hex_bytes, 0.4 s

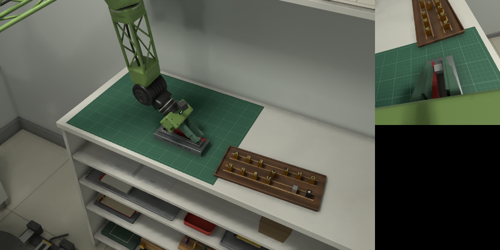R 53 880 943, 71 59 -39, -48 0 -88, 21. Base. Camera 924, 1 65 76, 100 -1 0

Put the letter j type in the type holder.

8777FF7A9800800800BDD800800800
